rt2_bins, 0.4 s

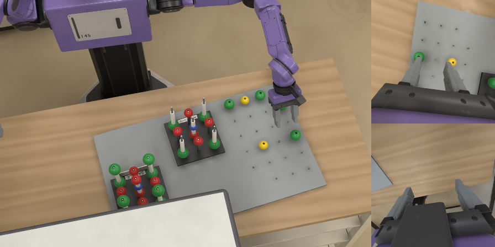R 528 -363 1089, 0 0 -100, 0 -100 0, 94. L 531 568 929, 42 6 -91, 17 -99 1, 49. Base. Camera 1349 203 2542, -47 2 -88, 12 99 -4

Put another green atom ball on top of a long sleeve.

0 128 128 128 128 128 128 0 131 145 95 129 128 129 122 128 128 128
